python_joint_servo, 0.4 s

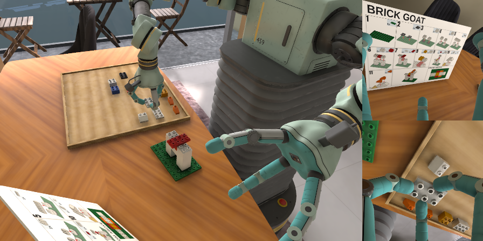R joints 98 28 -111 104 -112 86 -39, 477 -119 834, 0 -1 -100, -3 -100 1, 31, tips 0 -22 131, 23 11 132, -21 10 132. L joints -37 97 38 130 -161 54 23, 539 399 1049, 92 -2 -39, 31 -57 76, 142, tips 0 82 147, 71 -41 147, -71 -41 147. Torso joints 288. Base. Camera 718 524 1345, -38 -66 -65, -88 47 4
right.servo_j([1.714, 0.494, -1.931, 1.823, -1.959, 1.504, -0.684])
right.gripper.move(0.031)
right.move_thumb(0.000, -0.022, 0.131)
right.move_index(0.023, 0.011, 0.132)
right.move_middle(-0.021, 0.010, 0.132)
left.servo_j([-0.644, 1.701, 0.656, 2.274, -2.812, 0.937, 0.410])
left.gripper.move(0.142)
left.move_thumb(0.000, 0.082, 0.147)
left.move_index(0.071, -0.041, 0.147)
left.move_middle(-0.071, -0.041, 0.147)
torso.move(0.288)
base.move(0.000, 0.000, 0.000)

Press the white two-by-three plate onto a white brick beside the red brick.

right.servo_j([1.732, 0.203, -1.859, 1.675, -1.900, 1.567, -0.648])
right.gripper.move(0.017)
right.move_thumb(0.000, -0.020, 0.130)
right.move_index(0.013, 0.010, 0.128)
right.move_middle(-0.011, 0.009, 0.127)
left.servo_j([-0.644, 1.701, 0.656, 2.276, -2.813, 0.938, 0.410])
